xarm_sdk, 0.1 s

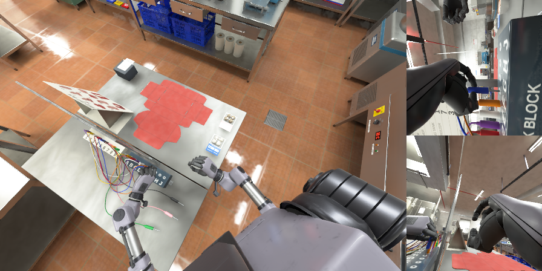R 333 -34 175, 73 63 -28, 44 -10 89, 8, tips 15 30 108, 22 63 109, 5 43 74, -11 40 66, -27 38 60. L 466 157 111, 88 -24 -41, 7 92 -39, 1, tips 12 -35 108, 22 -56 109, 5 -46 63, -12 -43 56, -28 -41 51. Base. Head -34 69. Camera 206 -32 861, 30 -20 -93, -57 -82 0
right.set_servo_cartesian([333.5, -34.4, 174.9, 107.6, -20.5, 124.5])
right.set_gripper_position(71)
right.move_thumb(15.3, 30.2, 108.1)
right.move_index(22.3, 63.0, 109.4)
right.move_middle(5.0, 43.5, 74.3)
right.move_ring(-11.3, 40.0, 66.0)
right.move_little(-27.0, 37.6, 59.6)
left.set_servo_cartesian([465.8, 157.0, 111.5, -135.8, 55.6, -145.6])
left.set_gripper_position(7)
left.move_thumb(12.3, -34.8, 108.2)
left.move_index(21.7, -55.7, 109.0)
left.move_middle(5.0, -45.5, 62.6)
left.move_ring(-11.8, -43.1, 55.8)
left.move_little(-27.9, -40.9, 50.8)
base.move(0.0, 0.0, 0.0)
head.move(-34.4, 68.8)

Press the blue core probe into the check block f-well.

right.set_servo_cartesian([333.3, -34.5, 174.8, 107.6, -20.5, 124.5])
right.set_gripper_position(73)
right.move_thumb(15.1, 30.1, 107.7)
right.move_index(22.1, 63.1, 109.5)
right.move_middle(5.0, 43.5, 74.4)
right.move_ring(-11.6, 40.8, 65.6)
right.move_little(-27.5, 38.3, 59.0)
left.set_servo_cartesian([465.0, 157.6, 104.5, -136.1, 55.6, -145.9])
left.set_gripper_position(4)
left.move_thumb(16.3, -47.8, 102.2)
left.move_index(20.7, -43.7, 102.0)
left.move_middle(5.0, -45.5, 62.7)
left.move_ring(-11.8, -43.1, 55.9)
left.move_little(-27.9, -40.8, 50.9)
base.move(0.2, 0.1, 0.0)
